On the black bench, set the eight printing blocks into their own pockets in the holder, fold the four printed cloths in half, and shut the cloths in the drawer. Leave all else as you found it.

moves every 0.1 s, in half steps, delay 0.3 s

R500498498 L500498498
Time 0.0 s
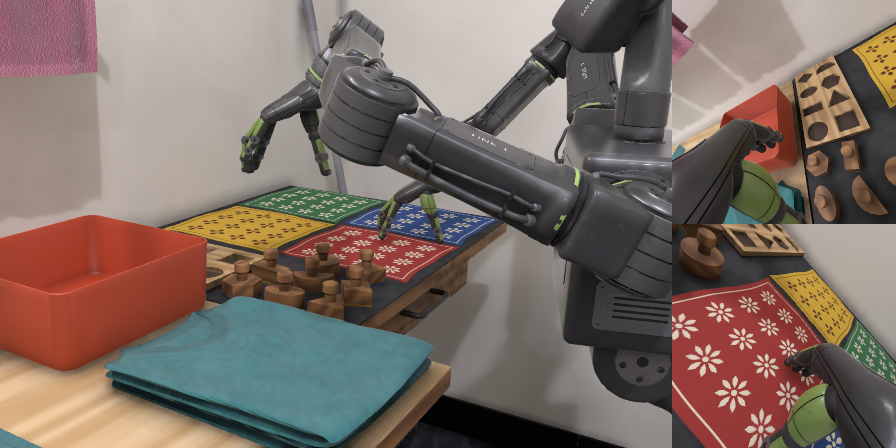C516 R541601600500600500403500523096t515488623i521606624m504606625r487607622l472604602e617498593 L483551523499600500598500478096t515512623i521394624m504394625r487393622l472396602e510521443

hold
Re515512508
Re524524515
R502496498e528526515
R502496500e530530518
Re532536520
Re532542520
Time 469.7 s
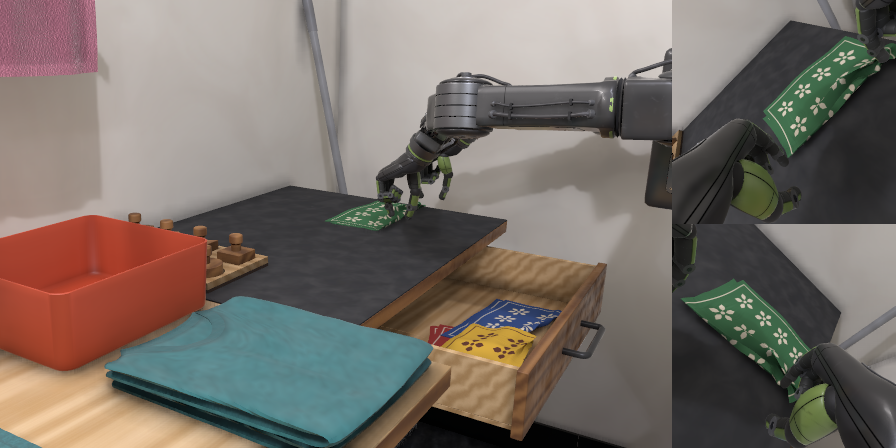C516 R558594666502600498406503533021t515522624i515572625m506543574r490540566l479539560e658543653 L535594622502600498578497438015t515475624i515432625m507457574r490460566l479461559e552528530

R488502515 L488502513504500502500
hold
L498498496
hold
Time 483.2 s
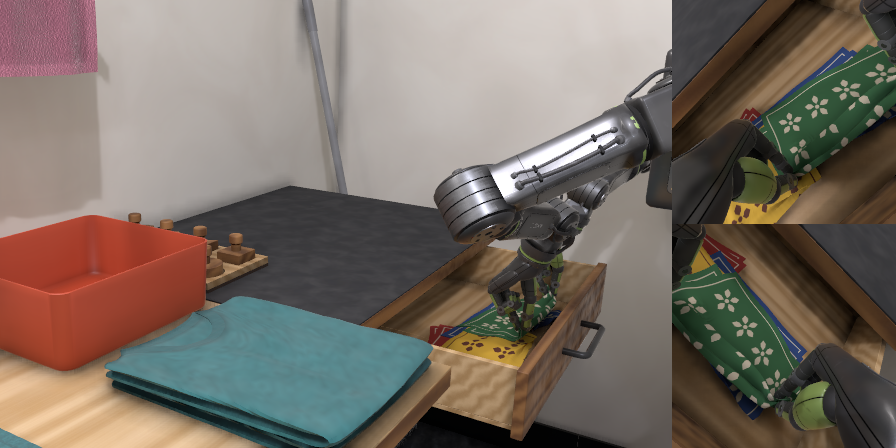C516 R614629596522597487409525534000t509540624i516553626m506545563r490543556l478541551e678562650 L589629553522597487574475437000t516459625i516445626m507455563r490457556l478458551e550556486

hold
hold
hold
Rt508517494i503483493 Lt501483493i503517493r500500501
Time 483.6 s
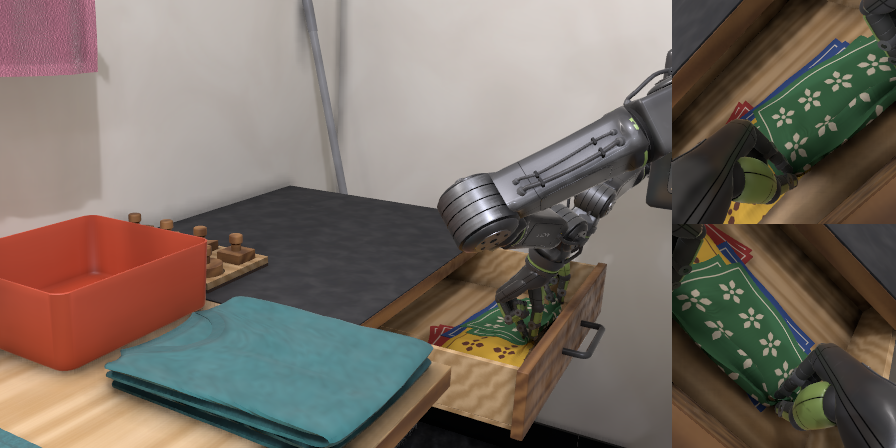C516 R616632594522597487409525534000t509540624i516553626m506545563r490543556l478541551e680564649 L591632552522597487574475437000t516459625i516445626m507455563r490457556l478458551e551559486

Rt507505498i501495498m500499505r500498503l500500503 Lt500495497i501506497m500501504r500500503l501502502
Rt506491500i499510499m500500506r500499505l501498507 Lt499508499i499494499m500503507r500502507l500501504
Rt506486500i498515499m500498508r500498506 Lt499512500i499489500m500501506r500502508l500502505
Rt505485500i498516499l500499503 Lt499514500i499488500
Rt501492500i499509500m500500505r500500502l500500502 Lt499508500i499493500m500500502r500501503l500500502
Rt500498500i500502500m500500502r500500502l500500502 Lt500502500m500501503r500500502l501500502
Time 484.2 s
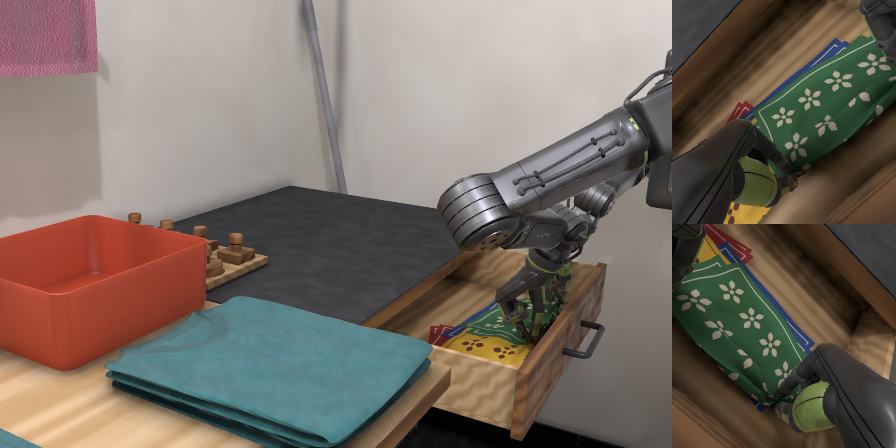C516 R616632594522597487409525534000t511538624i516554626m506544567r490541559l478541554e680564649 L591632552522597487574475438000t516461624i516445625m507457567r490458559l478460553e551559486

Rm500501502r500500502 Lm500500502
Rr500500502 Lm499500502r500500501l501500502
R502496500r500500502 L500496498m499499502
R502494500 Li500501500
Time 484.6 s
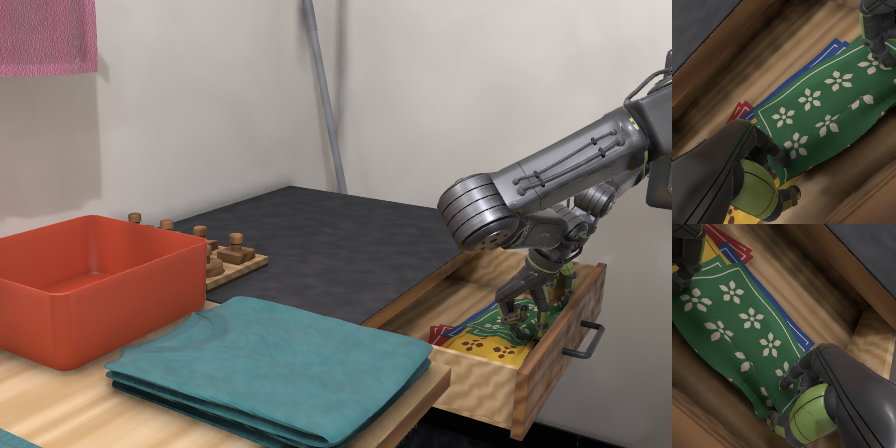C516 R616632594522597487409525534016t515525624i515569625m506543574r490541564l479539559e680564649 L591632552522597487574475438012t515473624i515434625m507458572r490460566l478461558e551559486

R500494498 L502494500m500499501l500500501
R500492498 L502492500
R500488500 L500488500
R498480502 L498480500
R496470502 L498470502
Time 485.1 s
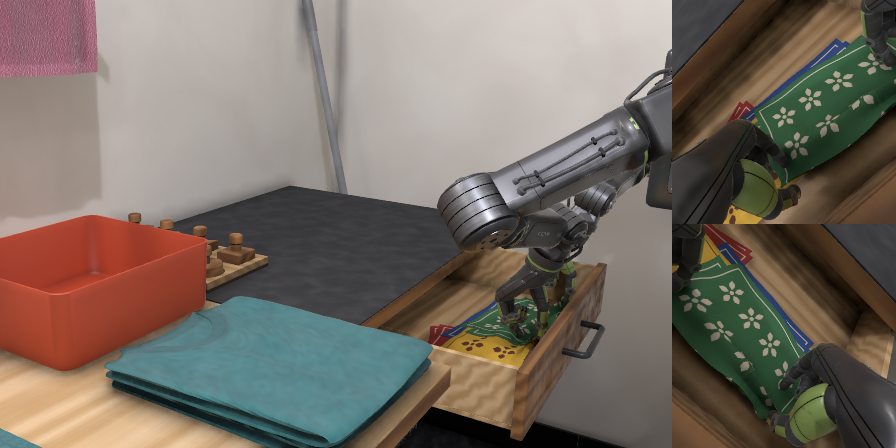C516 R616631594522597487409525534015t515526624i515568625m507544574r490540566l479539559e680563649 L591631552522597487574475438012t515472624i515434625m506457574r490460566l479461559e551559486

R496460502 L496462503
R494456503 L492456503
R491460505 L492460503
R491468505 L491468505
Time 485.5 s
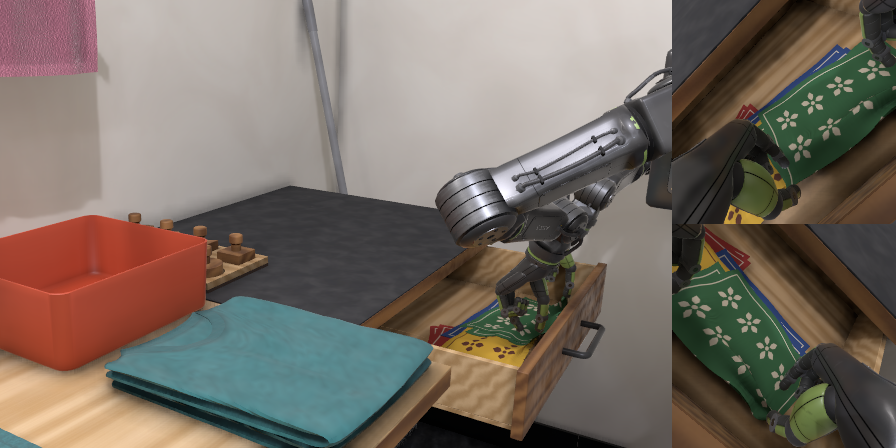C516 R616627595522597487409525534015t515526624i515568625m507544574r490540566l479539559e679562650 L591627552522597487574475438012t515472624i515434625m506457574r490460566l478461560e550557486

R496480502 L496480503
R498490500 L498490500
hold
hold
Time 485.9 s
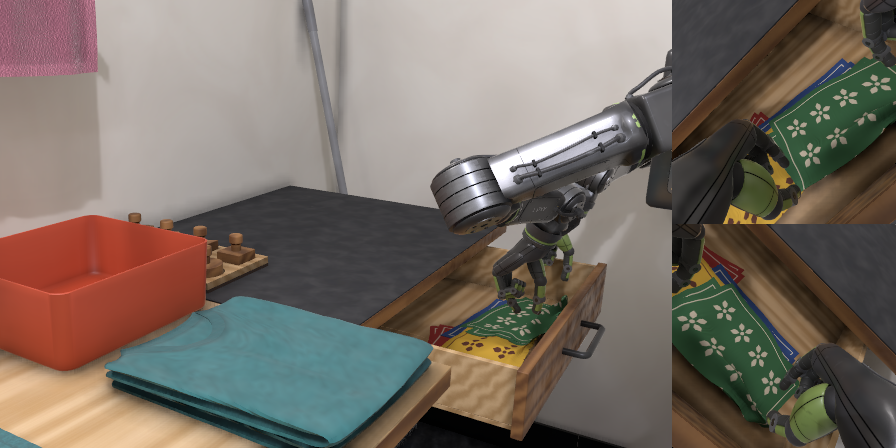C516 R614619596522597487409525534015t515526624i515568625m507544574r490540566l479539559e678559651 L589619553522597487574475438012t515472624i515434625m506457574r490460566l478461560e548552486

hold
hold
R495480507t500493500i500507500
R486460514t500482500i500517500e490472513
R477440523t500484500
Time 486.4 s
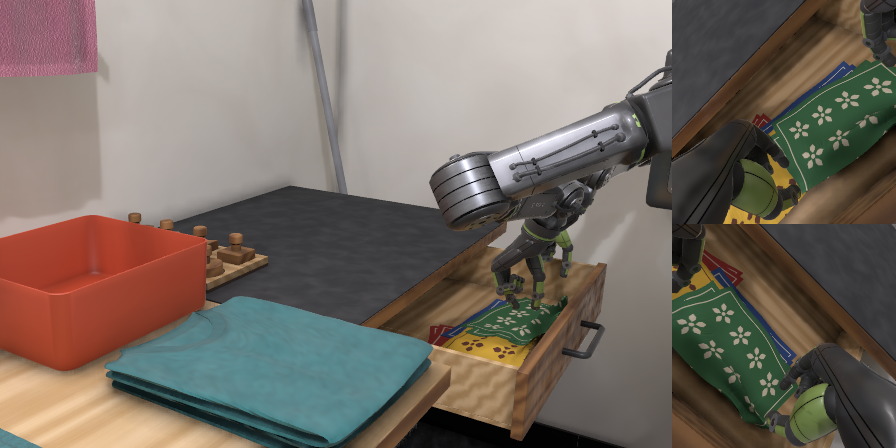C516 R614618596522597487409525534015t515526624i515568625m507544574r490540566l479539559e677559652 L589618553522597487574475438012t515472624i515434625m506457574r490460566l478461560e548551486

R472428529
R467424536502502502500i500503500
R462424546 L504498502
R457434555503500504500 L506498515
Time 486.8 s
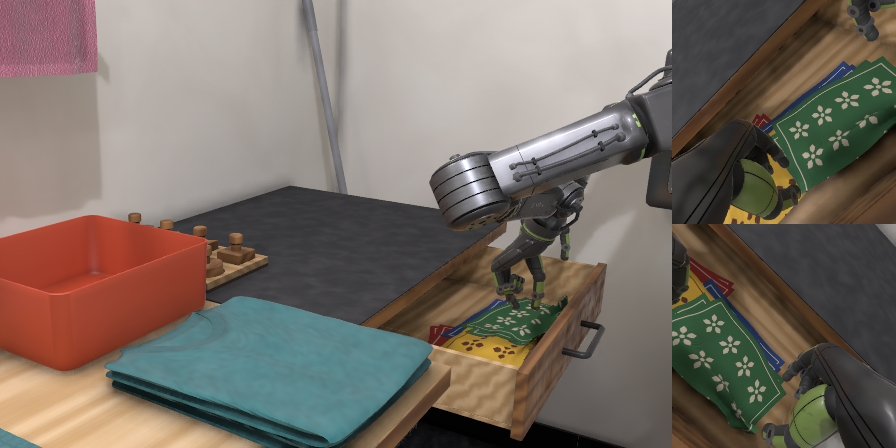C516 R610608600522597487409525534039t515510624i515584625m506544574r490540566l479539559e676553654 L589618553522597487574475438012t515472624i515434625m506457574r490460566l478461560e548551486

R452448565503500506500 L511496529502498498500
R449458570503500506500 L517494546502494498500
R447464572505500507500e495472507 L519492557504494500500
R447466572505500507500 L522492565504494500500
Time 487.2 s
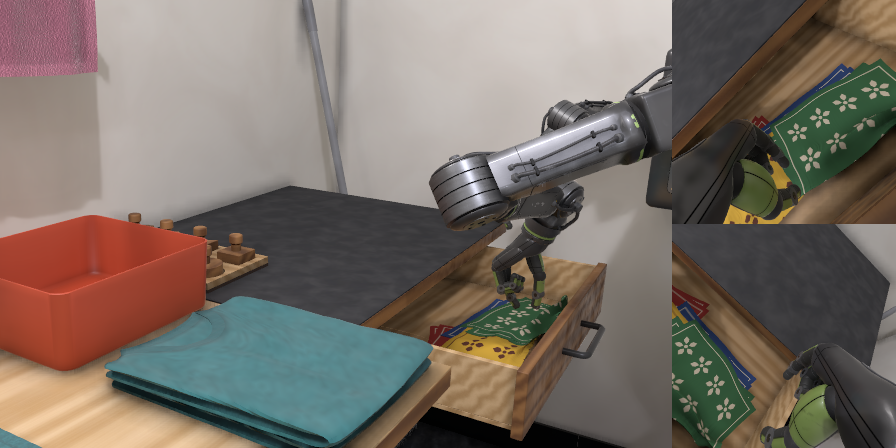C516 R601593611519598489409522535041t515508624i515586625m506544574r490540566l479539559e674545657 L589618556522597487574475438012t515472624i515434625m506457574r490460566l478461560e548552488

R447466572503500506500 L524492567504494498500
R445470570503500506500 L526494568506494499500
R441474572505500507500 L526498566506494499500
R439478569505500509500 L528502566506494499500
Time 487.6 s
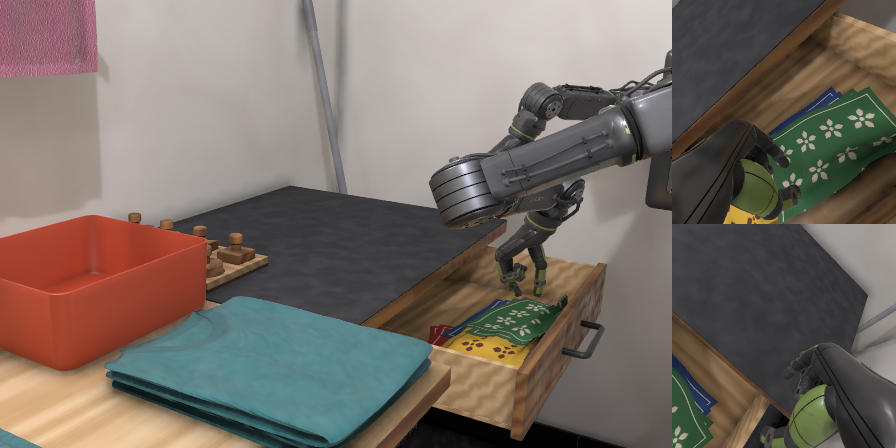C516 R589586627515598491408517535041t515508624i515586625m506544574r490540566l479539559e673539658 L594617569524597491577476440012t515472624i515434625m506457574r490460566l478461560e550555500

R439484569505500509500 L531506564506494499500
R444488562505500507500 L533508564506494501500
R451490553505502507500e468490494 L533508562506494501500
R461492540 L533512560508494499500
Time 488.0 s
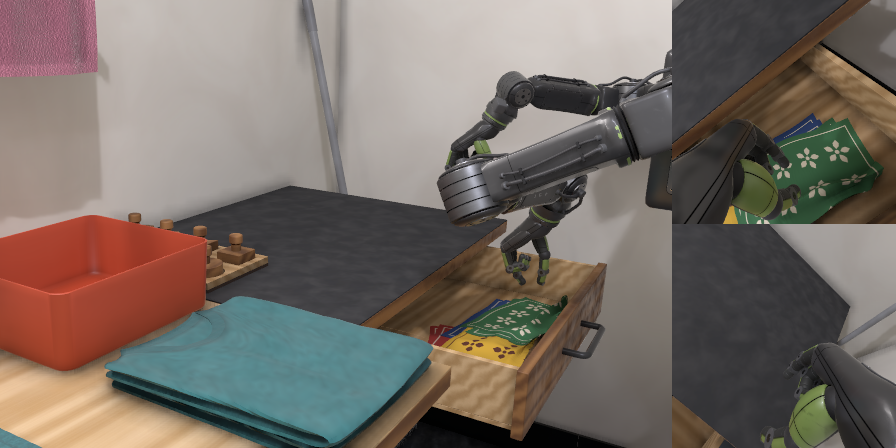C516 R575581643510599494407512536041t515508624i515586625m506544574r490540566l479539559e668537658 L600617585525597496579477443012t515472624i515434625m506457574r490460566l478461560e554558514

R473494527502500504500 L532520556508494499500
R486496512502500502500 L525530547506496499500
L518534534504496498500
L512532522
